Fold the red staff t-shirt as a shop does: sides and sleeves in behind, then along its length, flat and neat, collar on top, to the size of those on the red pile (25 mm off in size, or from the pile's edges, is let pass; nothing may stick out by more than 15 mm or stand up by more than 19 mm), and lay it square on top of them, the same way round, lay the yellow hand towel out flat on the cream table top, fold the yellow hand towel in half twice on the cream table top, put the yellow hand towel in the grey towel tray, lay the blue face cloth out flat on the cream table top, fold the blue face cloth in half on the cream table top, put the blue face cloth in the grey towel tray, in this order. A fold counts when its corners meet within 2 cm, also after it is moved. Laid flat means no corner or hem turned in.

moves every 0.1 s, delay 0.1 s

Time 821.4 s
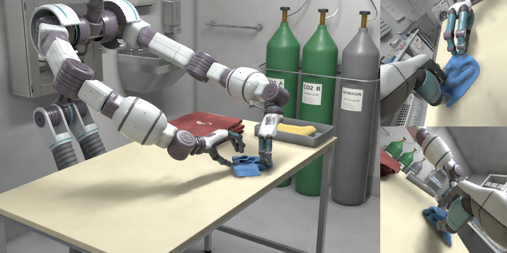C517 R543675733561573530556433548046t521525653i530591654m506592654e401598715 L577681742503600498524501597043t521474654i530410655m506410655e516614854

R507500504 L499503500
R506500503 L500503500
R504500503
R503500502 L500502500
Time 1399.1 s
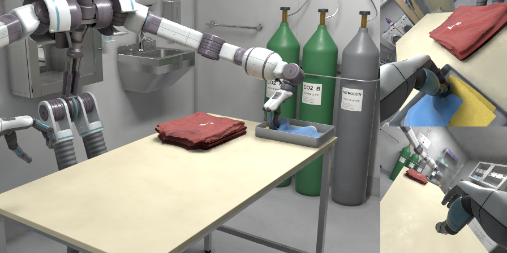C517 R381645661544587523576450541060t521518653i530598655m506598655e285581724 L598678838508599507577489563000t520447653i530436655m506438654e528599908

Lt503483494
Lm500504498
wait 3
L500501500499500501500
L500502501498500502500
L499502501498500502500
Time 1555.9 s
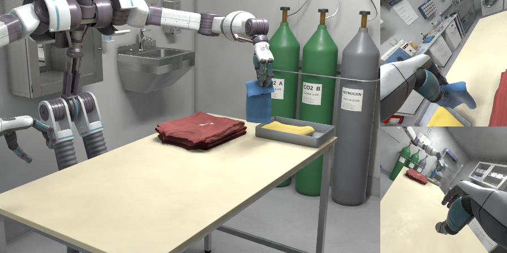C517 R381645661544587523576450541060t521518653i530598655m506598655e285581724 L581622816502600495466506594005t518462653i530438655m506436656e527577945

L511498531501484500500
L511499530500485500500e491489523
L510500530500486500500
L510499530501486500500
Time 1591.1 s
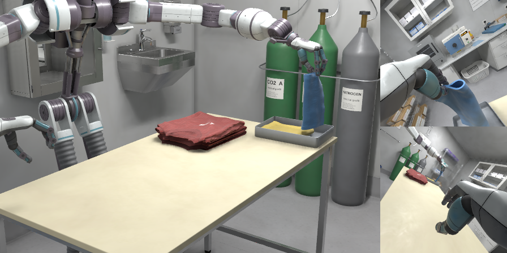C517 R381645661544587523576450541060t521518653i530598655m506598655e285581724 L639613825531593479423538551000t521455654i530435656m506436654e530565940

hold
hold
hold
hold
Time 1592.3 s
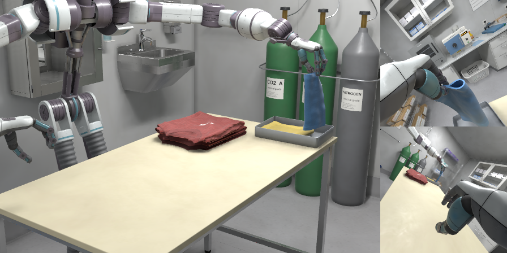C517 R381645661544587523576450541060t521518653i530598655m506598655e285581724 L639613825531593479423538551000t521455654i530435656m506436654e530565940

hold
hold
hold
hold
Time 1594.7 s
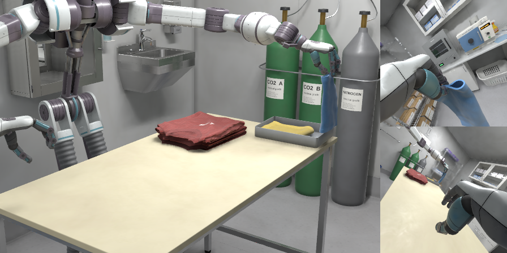C517 R381645661544587523576450541060t521518653i530598655m506598655e285581724 L652611813541590486415543529000t521455654i530435656m506436654e535568918

L508502493499497499500
L507501494499497499500
L504501496
L503501498
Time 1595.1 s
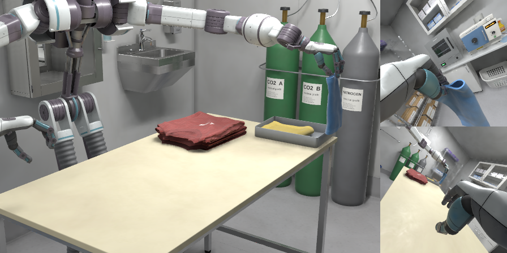C517 R381645661544587523576450541060t521518653i530598655m506598655e285581724 L656612810543589487414545525000t521455653i530435656m506436654e535570912

hold
hold
hold
hold
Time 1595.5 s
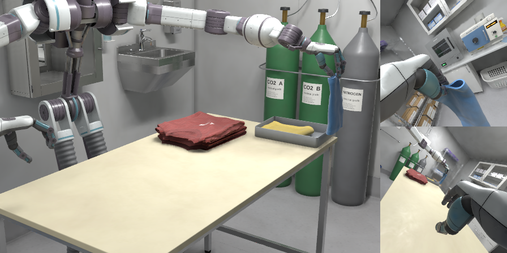C517 R381645661544587523576450541060t521518653i530598655m506598655e285581724 L657612810543589488414545524000t521455653i530435656m506436654e535570911

hold
hold
hold
hold
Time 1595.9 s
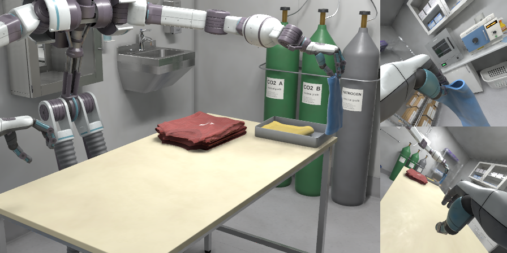C517 R381645661544587523576450541060t521518653i530598655m506598655e285581724 L656612810543589488414545524000t521455653i530435656m506436654e535570911

hold
hold
hold
hold
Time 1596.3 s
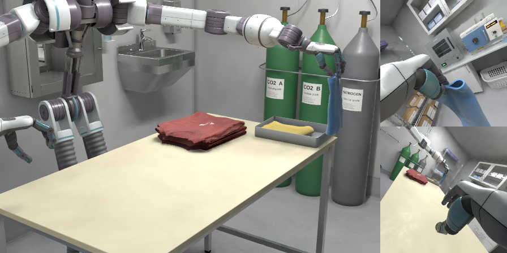C517 R381645661544587523576450541060t521518653i530598655m506598655e285581724 L656612810543589488414545524000t521455653i530435656m506436654e535570911

hold
hold
L500504500
L500509500
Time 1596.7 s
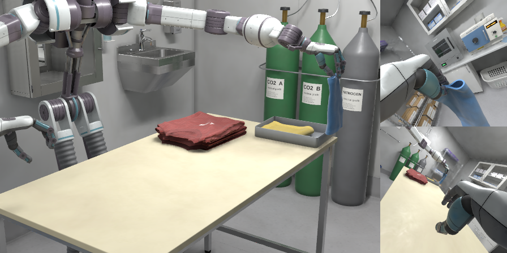C517 R381645661544587523576450541060t521518653i530598655m506598655e285580724 L657612810544589488414545524000t521455653i530435656m506436654e535570911

L500515500
L500517500500499499500
L500516500e500504498
L499513500
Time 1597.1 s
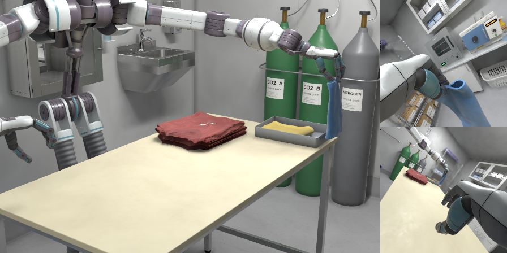C517 R381645661544587523576450541060t521518653i530598655m506598655e285581724 L657618810544589488414545524000t521455653i530435656m506436654e535573910

L497507502
L494504504
L491502507
L489502509
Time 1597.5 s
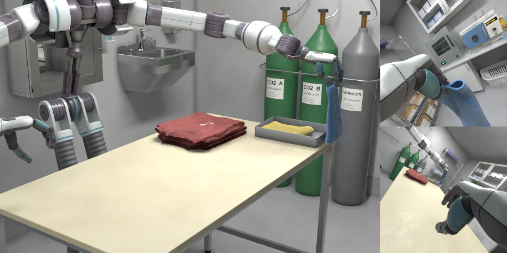C517 R381645661544587523576450541060t521518653i530598655m506598655e285581724 L655622810544589488414546523000t521455653i530435656m506436654e534574912

L487501510
L485500511
L485501511
L485503511
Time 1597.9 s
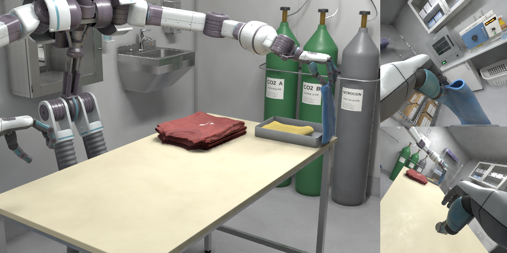C517 R381645661544587523576450541060t521518653i530598655m506598655e285581724 L650622815545589488414546523000t521455653i530435656m506436654e534574920

L486504510
L487504509
L488505509500501500500e497497515
L487506509
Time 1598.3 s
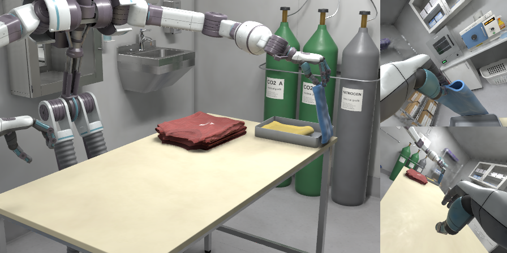C517 R381645661544587523576450541060t521518653i530598655m506598655e285581724 L644624819545589488414546523000t521455653i530435656m506436654e532575928

L487506510
L487509509500501500500
L488508509500501499500
L487508509
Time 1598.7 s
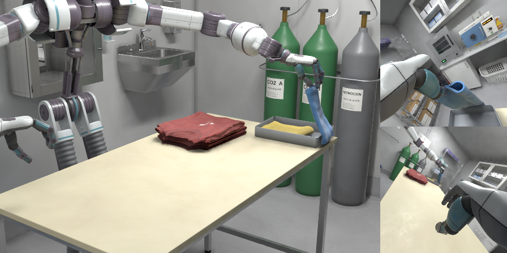C517 R381645661544587523576450541060t521518653i530598655m506598655e286581725 L638627823545588487415547525000t521455653i530435656m506436654e531575934

L487510509
L488509510500501500500
L487510509
L487511510
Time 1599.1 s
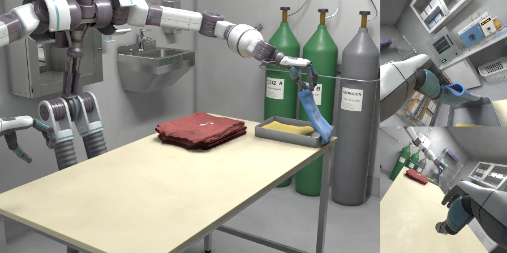C517 R381645661544587523576450541060t521518653i530598655m506598655e286581725 L632630827546588487416547525000t521455653i530435656m506436654e529576940

L487512509500500499500
L487513509500501499500e496500512
L488512509e496499512
L488511509e496500511
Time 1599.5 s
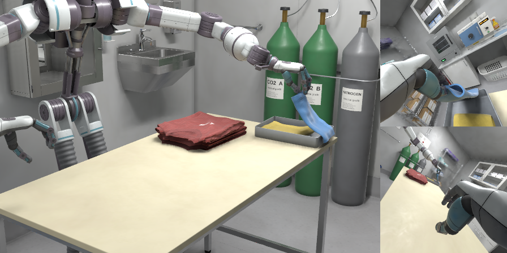C517 R381645661544587523576450541060t521518653i530598655m506598655e285581724 L626636832546587486417548526000t521455653i530435656m506436654e526577947

L487513509499501500500
L487514510499501499500
L488513509500501499500
L489513508500501499500
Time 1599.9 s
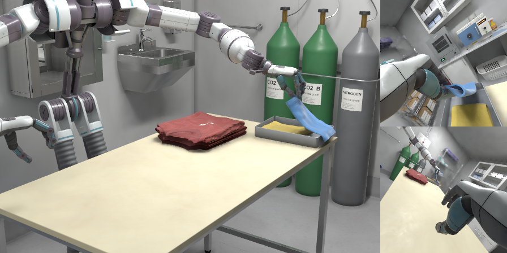C517 R381645661544587523576450541060t521518653i530598655m506598655e285581724 L621641835547587485417549527000t521455653i530435656m506436654e524578951

L489514509500501499500
L488515509500502499500
L488514508499502499500
L488514508499501499500
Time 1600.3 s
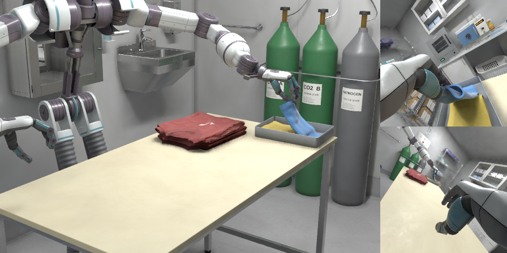C517 R381645661544587523576450541060t521518653i530598655m506598655e285581724 L616647839548586484419551528000t521455653i530435656m506436654e522579955

L488514509
L488516510500501499500
L487517510
L487518510499501499500e496501507
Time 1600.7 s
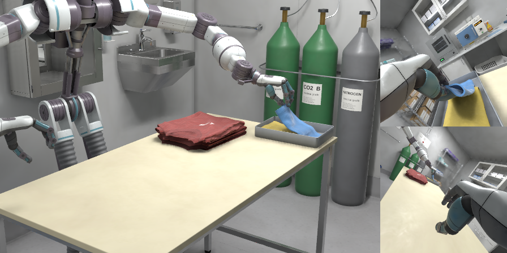C517 R381645661544587523576450541060t521518653i530598655m506598655e285581724 L611653843549585483420552529000t521455653i530435656m506436654e520580959

L488516510499501498500e497500506
L490514509
L492511506
L495506504
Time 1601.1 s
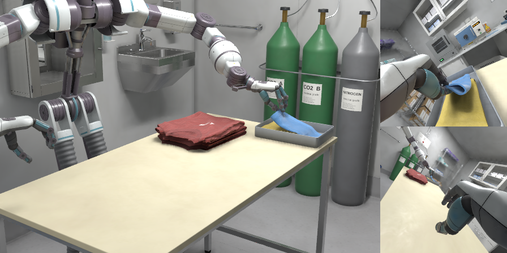C517 R381645661544587523576450541060t521518653i530598655m506598655e285581724 L605661847551584481421554530000t521455653i530435656m506436654e518581962

hold
hold
L500500500
hold
L500500500500500499500
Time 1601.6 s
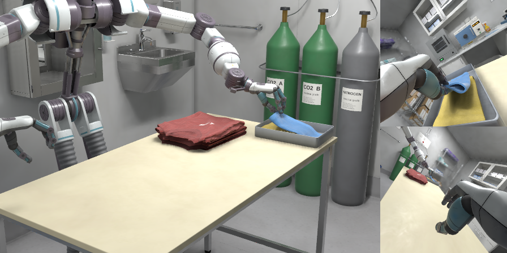C517 R381645661544587523576450541060t521518653i530598655m506598655e285581724 L604662848551584481421554530000t521455653i530435656m506436654e518581963

L500500500
hold
L499501500
L499503501
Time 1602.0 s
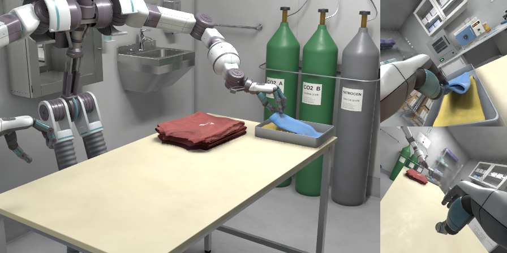C517 R381645661544587523576450541060t521518653i530598655m506598655e285581724 L604662848552584481422555530000t521455653i530435656m506436654e518582963

L498505502
L498505502
L498505501499500499500
L498505501
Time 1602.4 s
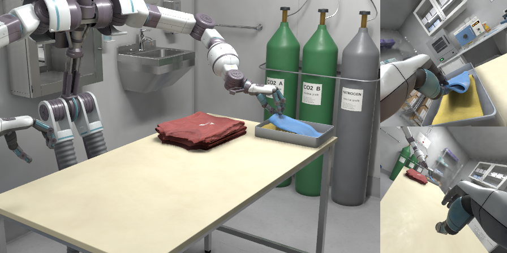C517 R381645661544587523576450541060t521518653i530598655m506598655e285581724 L604664848552584481422555530000t521455653i530435656m506436654e517582963

L498506502
L498506502
L498506501
L499505501
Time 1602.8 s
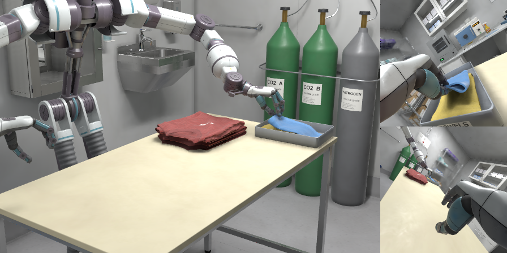C517 R381645661544587523576450541060t521518653i530598655m506598655e285581724 L603666849552583481422556529000t521455653i530435656m506436654e517583963

L499505501
L498505501499500499500
L498505501
L499506502
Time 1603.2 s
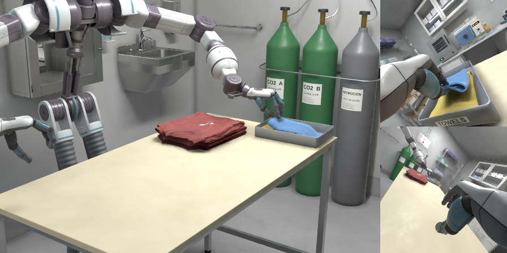C517 R381645661544587523576450541060t521518653i530598655m506598655e285581724 L602668849553583480423556529000t521455653i530435656m506436654e517584963

L499506501
L499506501
L499505501500500499500
L499505501
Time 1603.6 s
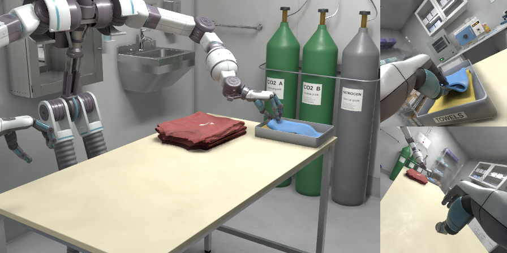C517 R381645661544587523576450541060t521518653i530598655m506598655e285581724 L602671850553582480423557529000t521455653i530435656m506436654e517586962

L499506501
L500506502
L500506501
L499505501500500499500
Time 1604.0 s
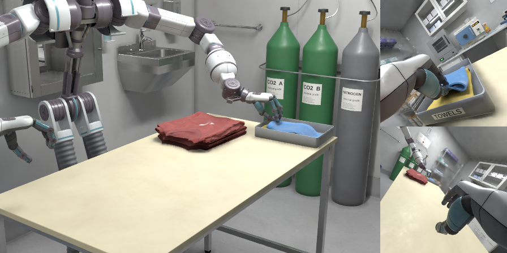C517 R381645661544587523576450541060t521518653i530598655m506598655e285581724 L602673850554582480423557529000t521455653i530435656m506436654e516587962

L499503500
hold
hold
hold
